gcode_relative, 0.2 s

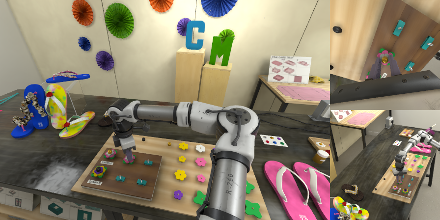R 609 321 62, 0 0 -100, -69 -72 0, 23. Base. Camera 254 30 555, 80 29 -53, 34 -94 0

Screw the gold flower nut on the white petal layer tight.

G91 G1 X0.1 Y0.0 Z0.5 A0.0 B0.1 C25.7 S23.4
